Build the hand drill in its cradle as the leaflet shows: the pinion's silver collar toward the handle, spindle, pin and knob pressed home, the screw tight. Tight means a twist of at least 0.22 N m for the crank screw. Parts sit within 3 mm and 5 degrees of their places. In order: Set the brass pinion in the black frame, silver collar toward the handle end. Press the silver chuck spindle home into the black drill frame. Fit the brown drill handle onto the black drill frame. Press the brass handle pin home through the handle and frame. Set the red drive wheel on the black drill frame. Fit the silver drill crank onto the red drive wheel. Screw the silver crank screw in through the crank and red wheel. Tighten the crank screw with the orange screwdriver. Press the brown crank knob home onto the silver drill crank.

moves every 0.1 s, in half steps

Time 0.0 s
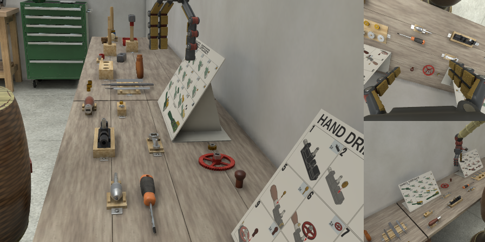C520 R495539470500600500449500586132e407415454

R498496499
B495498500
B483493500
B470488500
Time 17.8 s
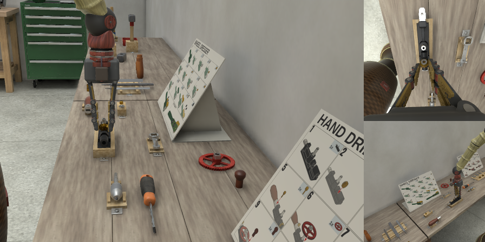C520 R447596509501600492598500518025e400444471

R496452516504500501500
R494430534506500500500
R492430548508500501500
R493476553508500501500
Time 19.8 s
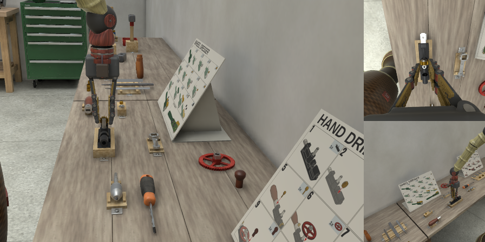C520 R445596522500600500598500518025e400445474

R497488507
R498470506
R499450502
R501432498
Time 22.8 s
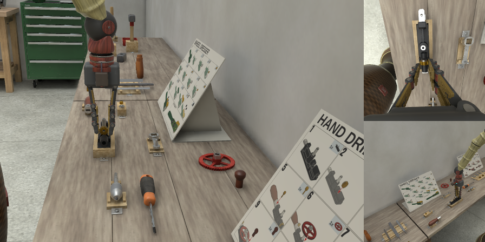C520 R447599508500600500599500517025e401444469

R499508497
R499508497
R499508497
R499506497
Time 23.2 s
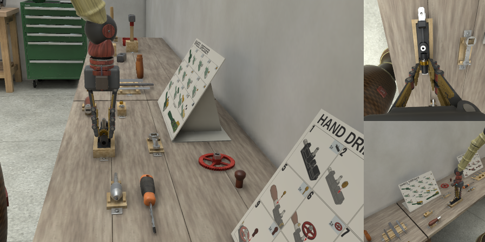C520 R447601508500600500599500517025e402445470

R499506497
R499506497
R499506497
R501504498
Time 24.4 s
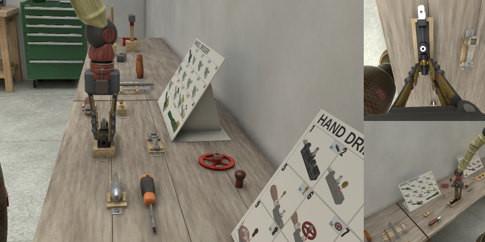C520 R447603508500600500599500517030e404447471

hold
R499494497
R499478497
R499456497
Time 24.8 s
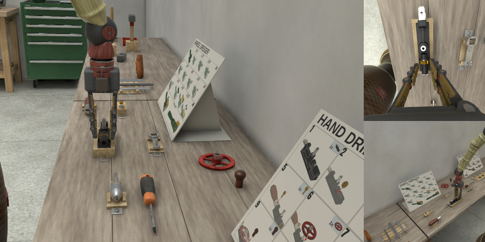C520 R447601508500600501599500517034e403446470

R501438498
R500430496500500500505
R502426494
R503428486
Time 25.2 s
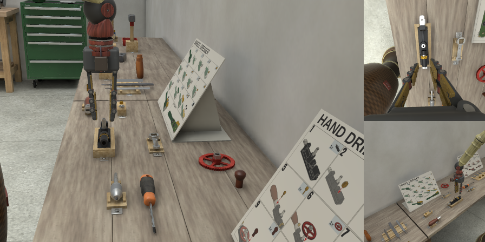C520 R447586508500600501599500517034e396439463

R514450446
R529474402
R536492370
R539498359
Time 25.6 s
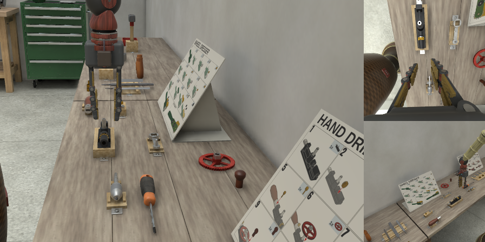C520 R453581491500600501599500517039e393435453

R540502355
R540508357
R536530366496498499500
R534556378
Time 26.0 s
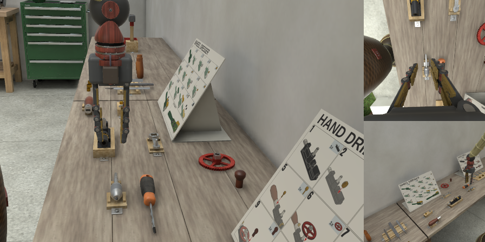C520 R462586458500600502598500517039e397435443

R526572405
R516574435
R508556462
R503536480
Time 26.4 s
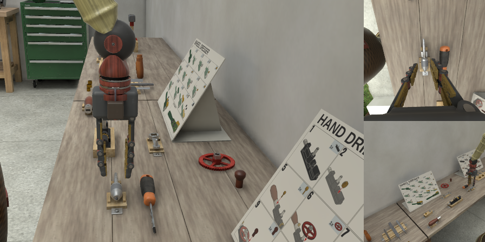C520 R466599446499600501598501517039e409442439

R502516490
hold
hold
hold
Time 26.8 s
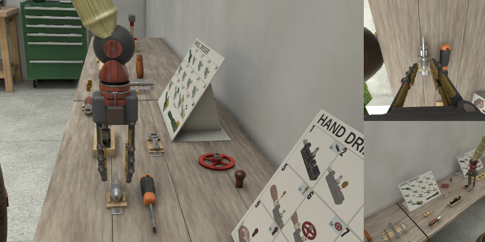C520 R466601445500600500598500518039e411443439

hold
hold
R497498501
hold
R497498501
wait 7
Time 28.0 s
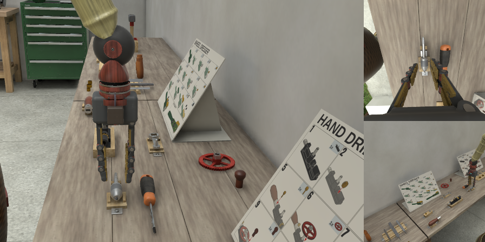C520 R466601446500600500598500518039e411444439

R498516499
R498534499
R498540499
R498530499
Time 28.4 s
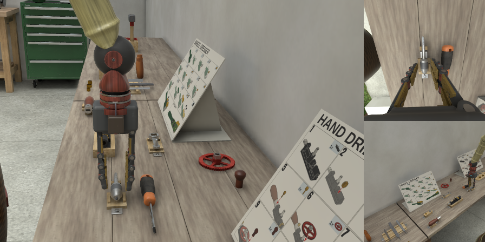C520 R466607446500600500598500518039e416447440

R496518499
R498506499501500498461
hold
R498498499500500500500
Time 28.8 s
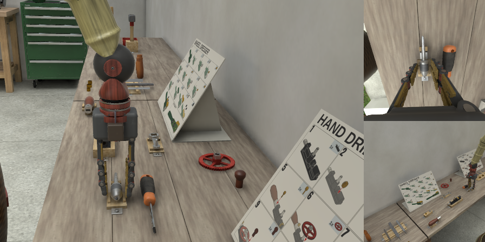C520 R466610445500600500598500518039e417449440

hold
hold
hold
hold
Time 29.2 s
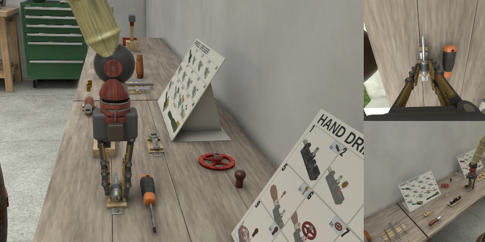C520 R466610445500600500598500518025e418449440

hold
hold
hold
R498492499
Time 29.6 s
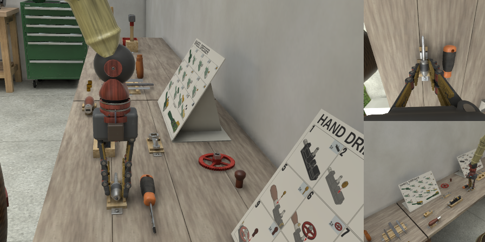C520 R466610445500600500598500518025e418449440

R498474499
R497452501
R497434501
R492428510
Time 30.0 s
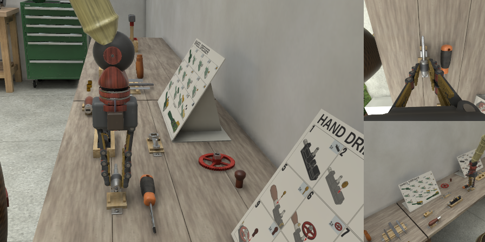C520 R466602445500600500598500518025e411444439

R483448545
R469474582
R455494613
R450502625
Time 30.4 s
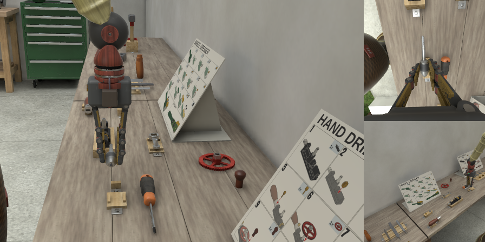C520 R460596460500600499598500517025e404440446

R456522605
R465540576
R478540545
R491528522
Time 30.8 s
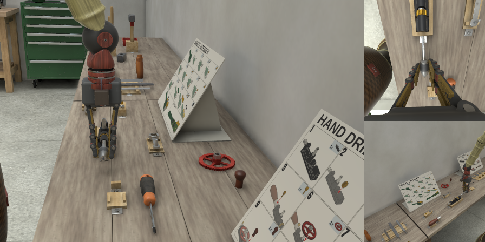C520 R453603478500600499598500518025e405444455

R495512507
hold
hold
hold
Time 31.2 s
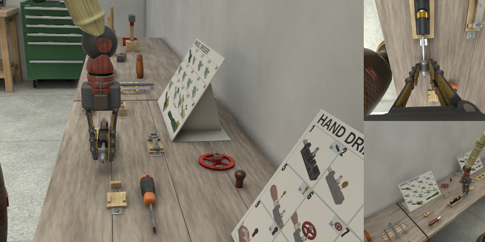C520 R452605479500600500598500518025e406445456

hold
hold
hold
hold
R500494496
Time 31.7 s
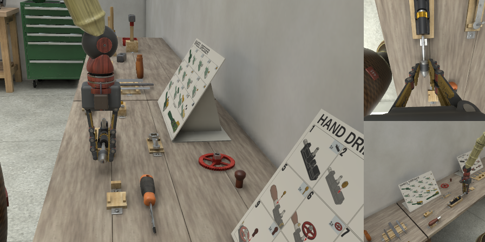C520 R452605479500600500598500518025e407445456

hold
hold
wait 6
R500496500
R500498504
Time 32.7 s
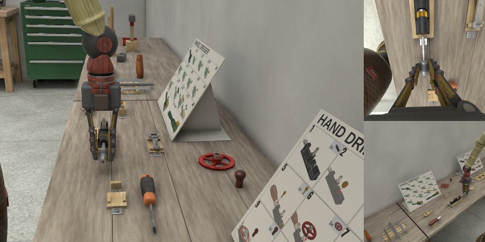C520 R452605479500600500598500518025e407445456

R500498506
R497496507
R496496509502500501500
R496496509
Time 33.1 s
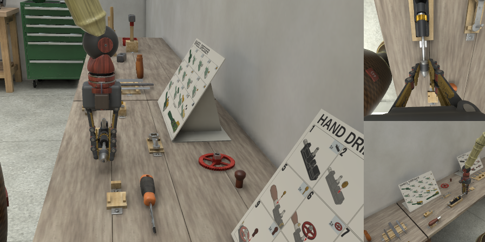C520 R452605481500600500598500517025e407445457

R496496509
R498494510
R498494510
R499494508
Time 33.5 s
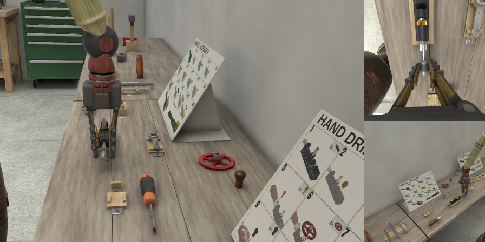C520 R452605483500600501598500518025e407445458

R497496507
R496496509
R496496509
R498494510
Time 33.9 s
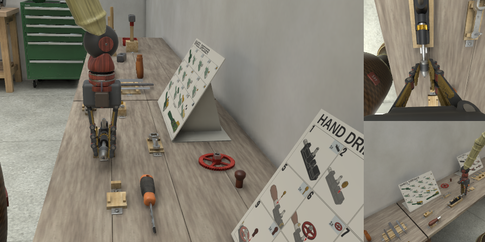C520 R451605486500600501598500517025e406445460

R498494510
R498494510
R497496507
R499496497
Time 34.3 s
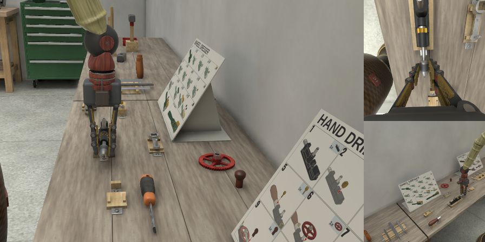C520 R451605487500600500599500517025e406446461

hold
hold
hold
hold
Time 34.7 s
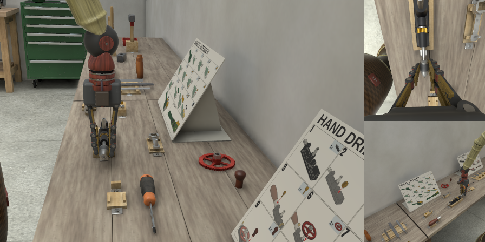C520 R451605487500600501598500517025e406446460

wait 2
R501494498
R502496501
hold
R500498500
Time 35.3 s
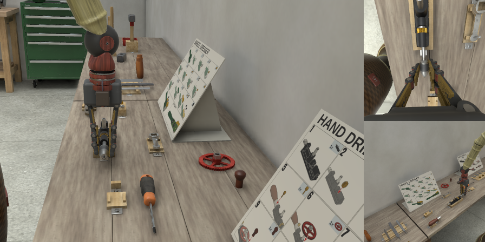C520 R451605487499600501598501518025e407446460

R498498499
hold
R496498499
R496496499
